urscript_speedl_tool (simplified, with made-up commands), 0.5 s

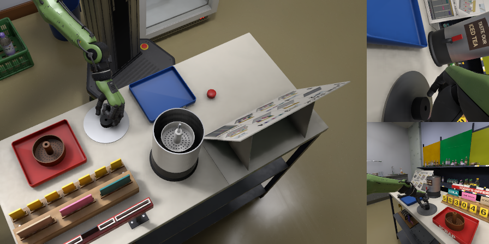R -156 1167 631, -32 82 -47, 83 0 -56, 36, tips 15 12 124, 15 82 126, 6 44 74, -10 40 66. Base. Camera 2058, 8 88 47, 100 -9 0

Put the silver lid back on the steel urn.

speedl(in_tool([0.006, 0.000, 0.017, -0.01, 0.00, -0.01]), a=5)
rq_move(169)
set_thumb([0.000, 0.010, 0.000])
set_index([0.000, -0.007, 0.000])
set_middle([0.000, 0.000, 0.000])
set_ring([0.000, 0.000, 0.000])
set_base([0.000, 0.000, 0.000])
